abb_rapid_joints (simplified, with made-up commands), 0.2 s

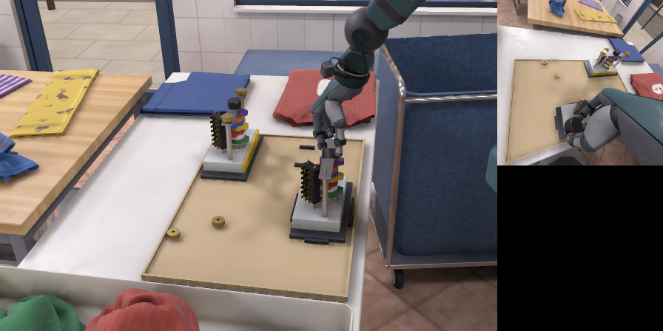R joints 52 9 130 26 40, 331 -293 216, 16 42 -89, 6 -91 -41, 14, tips 16 27 124, 15 68 125, 7 45 63. Torso joints 695. Base. Camera 932 547 805, -38 -77 -52, -88 48 -5
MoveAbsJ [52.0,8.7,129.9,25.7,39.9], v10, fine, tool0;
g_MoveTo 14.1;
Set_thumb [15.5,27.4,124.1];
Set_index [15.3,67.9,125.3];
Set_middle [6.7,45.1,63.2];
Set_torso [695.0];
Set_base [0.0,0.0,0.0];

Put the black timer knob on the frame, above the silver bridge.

MoveAbsJ [56.6,6.7,132.8,13.5,11.4], v300, fine, tool0;
g_MoveTo 0.2;
Set_thumb [16.5,38.1,121.3];
Set_index [16.8,57.2,122.6];
Set_middle [6.6,45.2,63.1];
Set_base [0.1,0.0,0.0];
